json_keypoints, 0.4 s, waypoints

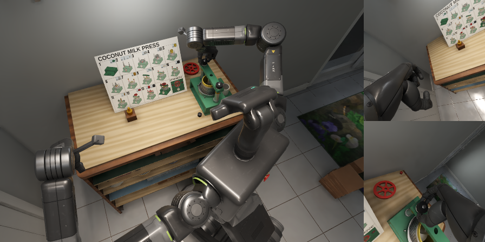R 458 -370 213, 0 0 -100, -5 -100 0, 30, tips 16 23 124, 24 68 125, 6 68 126, -11 43 56, -22 42 51. L 373 369 320, -1 0 -100, -98 18 1, 21, tips 17 -22 107, 17 -72 108, 6 -43 74, -10 -40 66, -22 -39 60. Base. Camera -56 354 977, 37 -41 -83, -73 -69 1
{"right": {"points": [458.0, -370.5, 332.7, 459.4, -345.3, 212.7, 456.8, -395.0, 212.6], "thumb": [15.6, 23.2, 124.2], "index": [24.2, 67.9, 125.4], "middle": [6.5, 68.1, 125.5], "ring": [-10.5, 42.6, 55.8], "little": [-22.1, 41.7, 50.9]}, "left": {"points": [374.2, 369.2, 440.3, 353.5, 372.9, 320.4, 393.4, 365.5, 320.2], "thumb": [16.6, -21.9, 106.8], "index": [16.7, -71.7, 107.8], "middle": [6.2, -43.3, 74.0], "ring": [-10.0, -39.8, 65.9], "little": [-21.6, -38.6, 59.8]}, "base": [0.0, 0.0, 0.000]}

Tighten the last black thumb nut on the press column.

{"right": {"points": [457.0, -370.3, 332.5, 438.1, -350.2, 212.5, 475.2, -390.4, 212.4], "thumb": [15.5, 21.7, 124.2], "index": [24.2, 70.9, 125.4], "middle": [6.5, 70.7, 125.5], "ring": [-10.8, 42.8, 55.5], "little": [-21.6, 41.7, 50.8]}, "left": {"points": [373.4, 368.6, 440.5, 352.7, 372.5, 320.7, 392.8, 365.0, 320.4], "thumb": [16.6, -22.0, 106.8], "index": [17.0, -72.0, 107.9], "middle": [6.3, -43.3, 74.1], "ring": [-10.1, -39.8, 65.8], "little": [-21.3, -38.6, 59.9]}}
